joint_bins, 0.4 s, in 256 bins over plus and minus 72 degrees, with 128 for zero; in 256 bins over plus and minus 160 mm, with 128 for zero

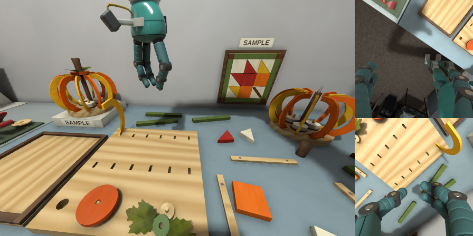R joints 96 49 -71 94 91 -92 46, 495 -118 171, 5 -4 -100, 94 33 3, 23, tips 0 -21 145, 12 20 146, -12 20 147. L joints 107 110 -70 124 -61 101 -49, 299 371 316, 0 0 -100, 0 -100 0, 126, tips 0 75 145, 12 -74 147, -12 -74 147. Torso joints 475. Base. Head -25 29. Camera 190 -39 235, 79 -37 -48, -43 -90 0

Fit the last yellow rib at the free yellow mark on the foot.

134 100 126 95 125 131 70 47 128 128 128 128 128 128 128 128 128 128 128 128 128 128 128 128 255 128 128 128 128 128 128 128 128 128 128 128 128 128 128 128
